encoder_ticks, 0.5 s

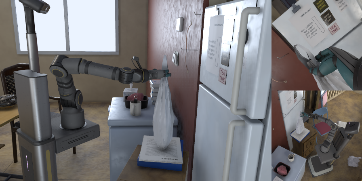R joints -33 -37 -94 100 64 30 -18, 316 -443 1251, 98 21 -7, 21 -98 0, 18, tips 12 22 104, 19 51 105, 4 55 105. Torso joints 553. Camera -647 -1139 1465, 71 66 -25, 68 -73 1
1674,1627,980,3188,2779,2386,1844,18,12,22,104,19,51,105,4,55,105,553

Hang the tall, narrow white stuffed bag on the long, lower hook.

1638,1699,1010,3152,2782,2371,1930,4,20,55,91,17,31,96,3,46,101,554
